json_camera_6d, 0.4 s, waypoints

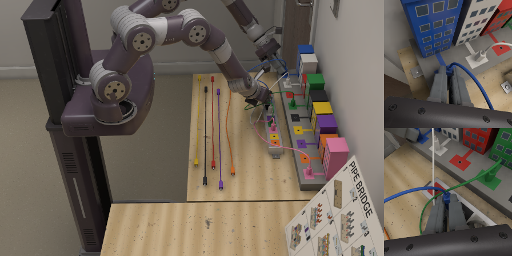R 270 -106 1763, 52 20 83, 75 37 -55, 11. L 358 -232 1920, 61 79 8, -59 52 -62, 11. Base. Camera 1049, -5 -79 -61
{"right": {"position": [0.270, -0.106, 1.763], "rotation": [0.417, -0.908, -0.044, 0.749, 0.370, -0.550], "gripper": 0.011}, "left": {"position": [0.358, -0.232, 1.920], "rotation": [0.528, -0.335, -0.781, -0.590, 0.517, -0.621], "gripper": 0.011}, "base": [0.000, 0.000, 0.000]}

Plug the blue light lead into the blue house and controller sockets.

{"right": {"position": [0.270, -0.104, 1.763], "rotation": [0.430, -0.902, -0.033, 0.749, 0.377, -0.545], "gripper": 0.000}, "left": {"position": [0.358, -0.230, 1.921], "rotation": [0.540, -0.313, -0.781, -0.592, 0.518, -0.617], "gripper": 0.000}, "base": [0.000, 0.000, 0.000]}
